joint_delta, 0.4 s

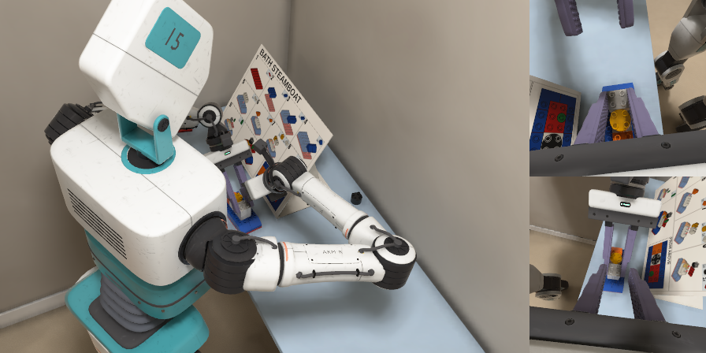R joints 76 41 -91 126 -112 52 13, 375 21 176, 16 59 -79, 97 -25 0, 37. L joints 33 39 -49 101 -95 75 -63, 383 64 65, -16 -62 -77, -97 25 0, 31. Torso joints 388. Base. Camera -416 -739 1433, 50 45 -74, 69 -72 2

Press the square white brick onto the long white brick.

R501500501500501501500500 L498500500500498498499515 B500500500
